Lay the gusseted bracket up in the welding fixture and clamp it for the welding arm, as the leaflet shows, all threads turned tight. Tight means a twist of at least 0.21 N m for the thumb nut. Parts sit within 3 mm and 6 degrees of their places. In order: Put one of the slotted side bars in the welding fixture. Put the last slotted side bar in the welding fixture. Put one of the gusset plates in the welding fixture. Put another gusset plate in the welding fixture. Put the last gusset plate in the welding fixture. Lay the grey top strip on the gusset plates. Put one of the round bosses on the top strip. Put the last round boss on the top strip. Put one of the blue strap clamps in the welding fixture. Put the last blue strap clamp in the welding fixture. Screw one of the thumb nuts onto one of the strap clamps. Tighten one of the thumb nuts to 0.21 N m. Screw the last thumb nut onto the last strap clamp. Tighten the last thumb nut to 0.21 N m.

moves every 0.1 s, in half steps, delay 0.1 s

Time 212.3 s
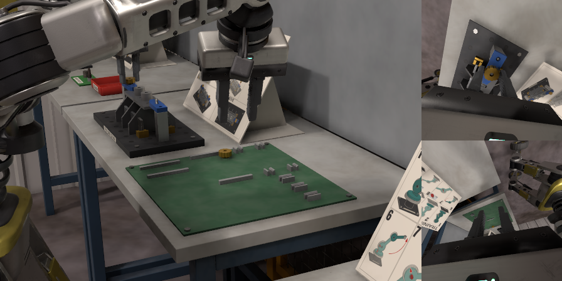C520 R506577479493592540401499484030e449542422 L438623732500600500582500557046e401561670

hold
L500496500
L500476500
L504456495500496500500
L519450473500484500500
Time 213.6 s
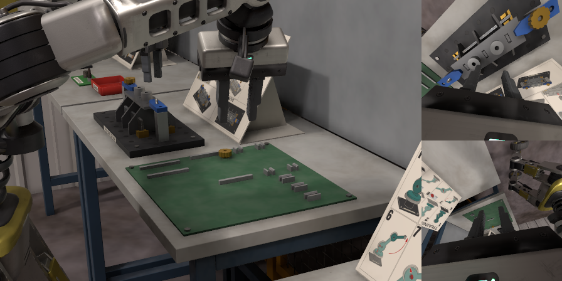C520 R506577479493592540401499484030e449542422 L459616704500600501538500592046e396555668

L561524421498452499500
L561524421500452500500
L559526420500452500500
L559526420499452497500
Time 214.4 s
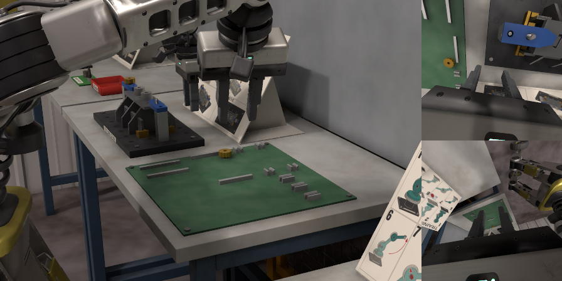C520 R506577479493592540401499484030e449542422 L487628666500600500462500593046e417574670

L559524420500452500500
L559526420500454500500
L555530425500456500500
L540532448500468500500
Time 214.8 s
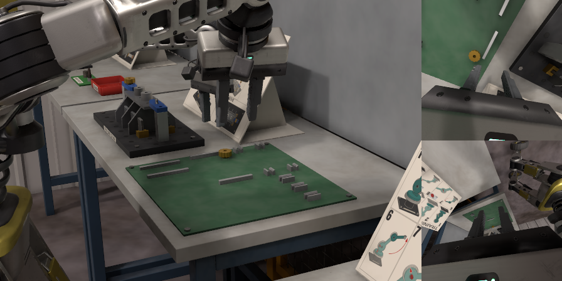C520 R506577479493592540401499484030e449542422 L501634648500600500432500574046e433584664

L522534471498482499500
L508528488499492497500
L501516496
L500506500500500500500
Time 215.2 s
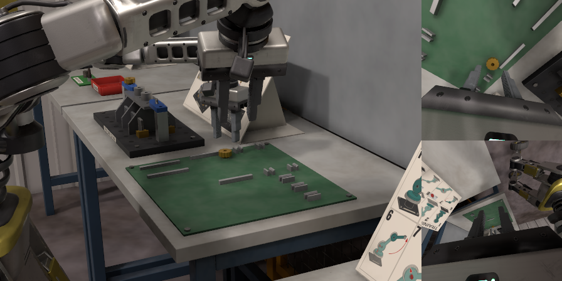C520 R506577479493592540401499484030e449542422 L505640642500600500424500564046e436587662

hold
hold
hold
hold
L497518497
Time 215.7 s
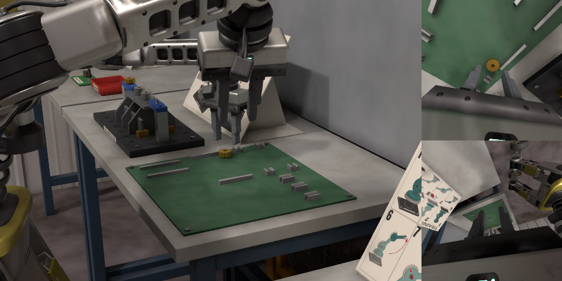C520 R506577479493592540401499484030e449542422 L505641642500600500424500564046e436587662

L493536496500502500500
L494534498
L498522499
hold
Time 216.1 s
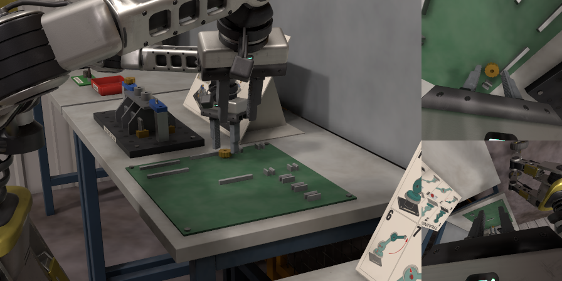C520 R506577479493592540401499484030e449542422 L504647641500600500424500565046e435589662

hold
hold
L500500500500500500460
L500500500500500500460
L500500500500500500462
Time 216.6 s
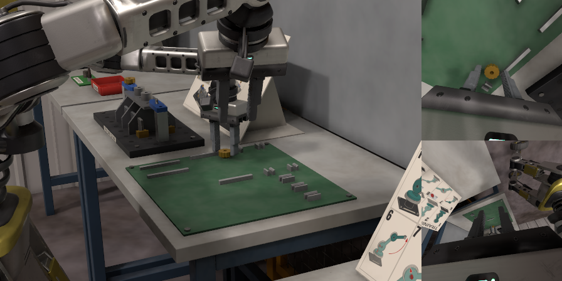C520 R506577479493592540401499484030e449542422 L504647641500600500424500565038e435589662

hold
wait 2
L500476500
L497452503500494500500
L482434515500476500500
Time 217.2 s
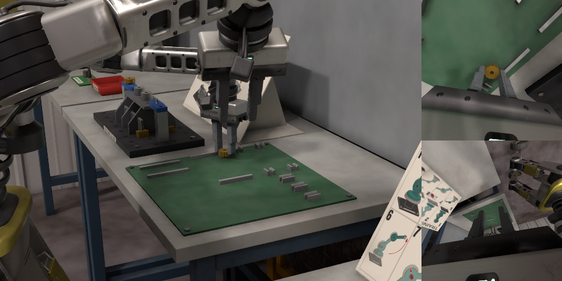C520 R506577479493592540401499484030e449542422 L504646641500600500424500565030e435589662

L467426525500458500500
L459436531500446500500
L455454534500440500500
L453466535499440502500
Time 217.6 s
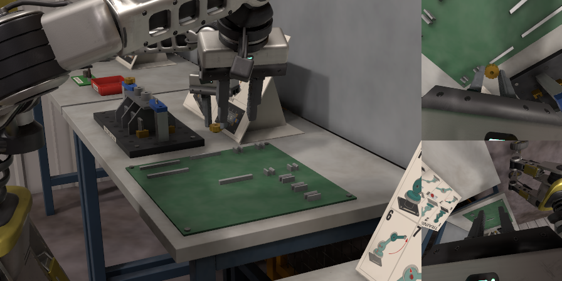C520 R506577479493592540401499484030e449542422 L497630647501600500406501535030e426580667

L453470535499440502500
L453472535500440500500
L453476535500440500500
L455476536500438500500
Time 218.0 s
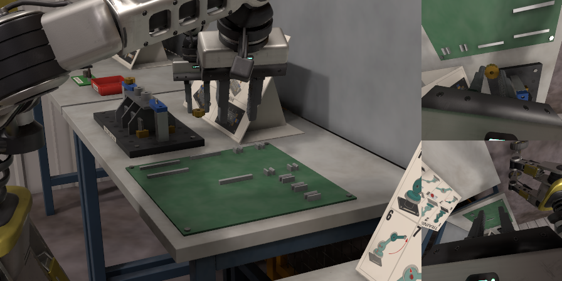C520 R506577479493592540401499484030e449542422 L486623655501600500401501489030e414571670

L455476534499438502500
L454476533499440502500
L453476535500440500500
L453476535500440500500
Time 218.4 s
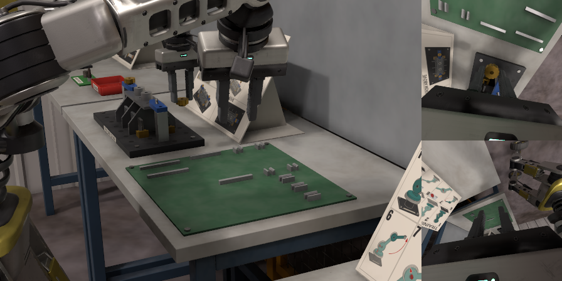C520 R506577479493592540401499484030e449542422 L476618663500600500417500445030e403560670

L455476536500440500500e453462489
L455478536500440500500e456468488
L455484534500442500500
L466498527500456500500
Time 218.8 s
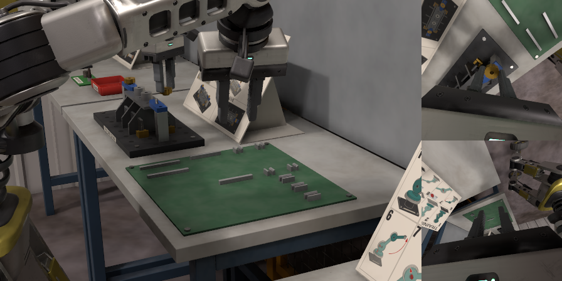C520 R506577479493592540401499484030e449542422 L467613670500600500446500416030e395554668

L478514516499472502500
L489518507500486500500
L497512503
L500506500500500500500
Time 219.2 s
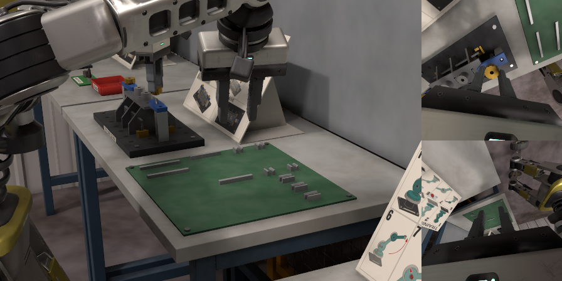C520 R506577479493592540401499484030e449542422 L461615674500600500468500405030e390550666

L500502500
hold
hold
hold
hold
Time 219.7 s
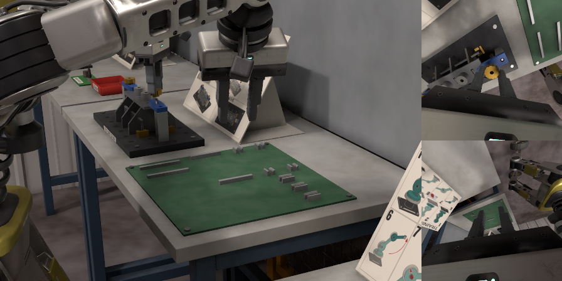C520 R506577479493592540401499484030e449542422 L461616674500600500468500405030e390550666

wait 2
L502502501
L502506501
L500510500
L500512500
L500510500
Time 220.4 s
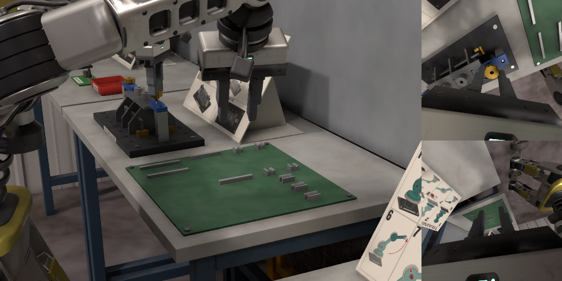C520 R506577479493592540401499484030e449542422 L461618674500600500468500405030e391550666

L500510500
L500510500
L501508498
hold
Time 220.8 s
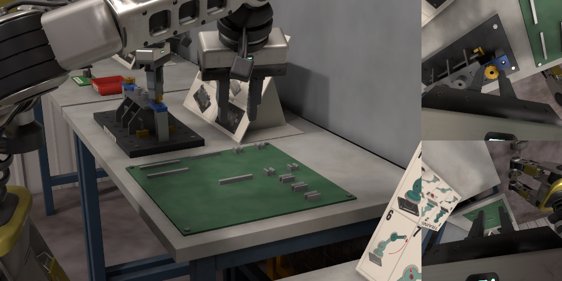C520 R506577479493592540401499484030e449542422 L461620674500600500468500405030e391550666

L500502500
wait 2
L500502500500544500500
L500502500500590500500
L500502500500606500500
L500502500500606500500e496508501
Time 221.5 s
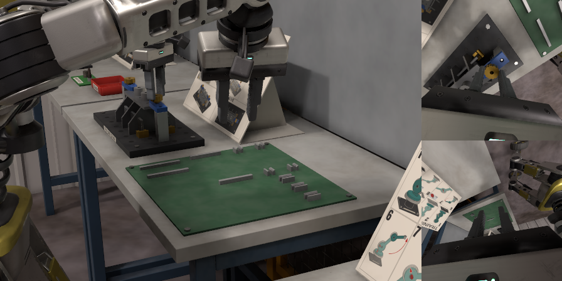C520 R506577479493592540401499484030e449542422 L461620674500600500431500428030e391550666

L501502498500606500500
L501502498500606500500
L501502498500606500500
L499502497500606500500
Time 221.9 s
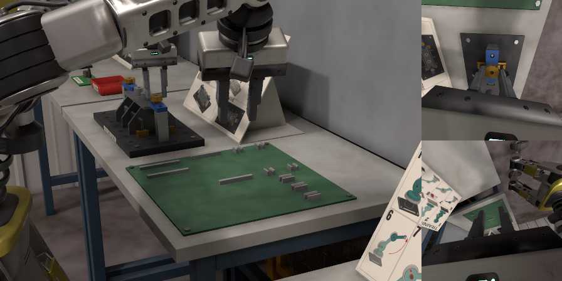C520 R506577479493592540401499484030e449542422 L462620674500600500400500490030e391551667

L498502499500606500500
L498502499500606500500e496508501
L498502499500606500500
L498502499500606500500
